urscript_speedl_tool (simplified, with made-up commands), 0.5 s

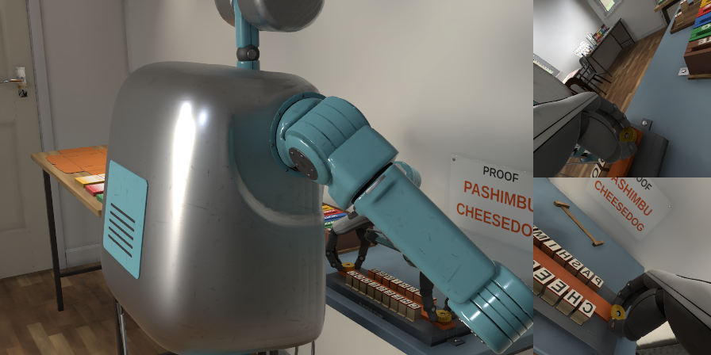R 306 544 1141, 2 100 2, 90 -3 43, 23, tips 15 27 124, 24 64 125, 6 65 125. L 163 544 1392, -3 100 0, 100 3 -2, 23, tips 14 -27 124, 23 -65 125, 6 -65 125. Base. Camera 589, -1 24 97, 100 3 0

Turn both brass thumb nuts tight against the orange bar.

right: speedl(in_tool([0.001, -0.001, 0.000, 0.00, 0.00, 0.04]), a=5)
right: rq_move(234)
right: set_thumb([0.000, 0.000, 0.000])
right: set_index([0.000, 0.000, 0.000])
right: set_middle([0.000, 0.000, 0.000])
left: speedl(in_tool([0.000, -0.001, -0.001, 0.00, 0.00, 0.51]), a=5)
left: rq_move(233)
left: set_thumb([0.000, 0.000, 0.000])
left: set_index([0.000, 0.000, 0.000])
left: set_middle([0.000, 0.000, 0.000])
set_base([0.000, 0.000, 0.000])
